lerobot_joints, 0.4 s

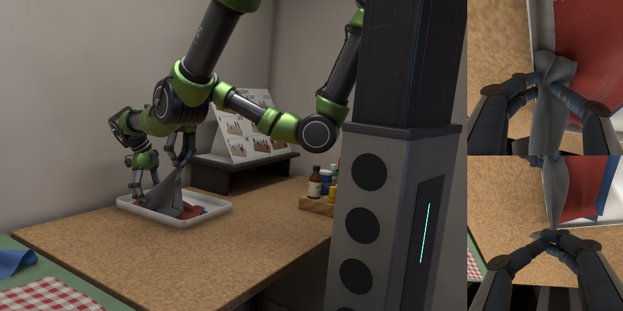R joints -26 11 103 45 -93 119, 464 68 985, -2 14 -99, 12 -98 -14, 0, tips 0 -3 141, 12 3 143, -12 6 145. L joints -10 33 49 34 -86 108, 589 82 852, -28 13 -95, 9 -98 -16, 12, tips 0 15 146, 12 -14 147, -12 -14 146. Torso joints 715. Base. Camera -419 752 1226, 69 -70 -19, -71 -71 6
{"right_j1.pos": -25.6, "right_j2.pos": 10.6, "right_j3.pos": 102.8, "right_j4.pos": 44.7, "right_j5.pos": -92.7, "right_j6.pos": 119.4, "right_grip.pos": 0, "right_thumb_x.pos": 0.0, "right_thumb_y.pos": -3.1, "right_thumb_z.pos": 141.4, "right_index_x.pos": 11.5, "right_index_y.pos": 2.8, "right_index_z.pos": 143.3, "right_middle_x.pos": -11.5, "right_middle_y.pos": 6.3, "right_middle_z.pos": 144.8, "left_j1.pos": -9.9, "left_j2.pos": 32.9, "left_j3.pos": 49.1, "left_j4.pos": 33.6, "left_j5.pos": -86.4, "left_j6.pos": 108.4, "left_grip.pos": 10, "left_thumb_x.pos": 0.0, "left_thumb_y.pos": 15.2, "left_thumb_z.pos": 145.5, "left_index_x.pos": 11.5, "left_index_y.pos": -14.1, "left_index_z.pos": 146.6, "left_middle_x.pos": -11.5, "left_middle_y.pos": -14.0, "left_middle_z.pos": 146.4, "t1.pos": 715.1, "forward.pos": 0.0, "left.pos": 0.0, "turn_left.pos": 0.0}

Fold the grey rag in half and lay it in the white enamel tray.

{"right_j1.pos": -25.6, "right_j2.pos": 10.6, "right_j3.pos": 102.8, "right_j4.pos": 44.7, "right_j5.pos": -92.7, "right_j6.pos": 119.4, "right_grip.pos": 0, "right_thumb_x.pos": 0.0, "right_thumb_y.pos": 8.6, "right_thumb_z.pos": 135.2, "right_index_x.pos": 11.5, "right_index_y.pos": -4.4, "right_index_z.pos": 139.9, "right_middle_x.pos": -11.5, "right_middle_y.pos": -6.5, "right_middle_z.pos": 138.9, "left_j1.pos": -9.9, "left_j2.pos": 32.9, "left_j3.pos": 49.1, "left_j4.pos": 33.6, "left_j5.pos": -86.4, "left_j6.pos": 108.3, "left_grip.pos": 9, "left_thumb_x.pos": 0.0, "left_thumb_y.pos": 14.3, "left_thumb_z.pos": 144.8, "left_index_x.pos": 11.5, "left_index_y.pos": -13.5, "left_index_z.pos": 145.8, "left_middle_x.pos": -11.5, "left_middle_y.pos": -13.3, "left_middle_z.pos": 146.6, "t1.pos": 715.1, "forward.pos": 0.0, "left.pos": 0.0, "turn_left.pos": 0.0}
